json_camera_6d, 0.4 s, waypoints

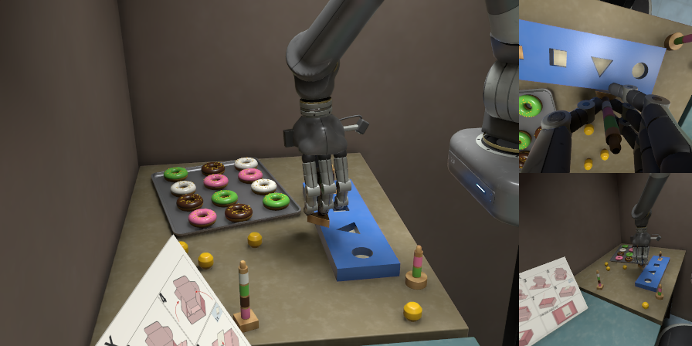R 122 53 1164, 9 93 34, 20 32 -93, 11, tips 0 -17 175, 30 13 177, 0 17 178, -30 14 177. Camera 629, -3 -91 -40
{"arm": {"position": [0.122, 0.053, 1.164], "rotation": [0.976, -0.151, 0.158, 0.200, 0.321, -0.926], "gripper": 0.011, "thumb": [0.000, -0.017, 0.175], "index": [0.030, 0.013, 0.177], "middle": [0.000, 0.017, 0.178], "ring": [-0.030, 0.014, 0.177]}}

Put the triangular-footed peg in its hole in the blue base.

{"arm": {"position": [0.176, 0.050, 1.183], "rotation": [0.953, -0.182, 0.243, 0.290, 0.307, -0.906], "gripper": 0.000, "thumb": [0.000, -0.013, 0.174], "index": [0.030, 0.013, 0.177], "middle": [0.000, 0.011, 0.176], "ring": [-0.030, 0.014, 0.177]}}
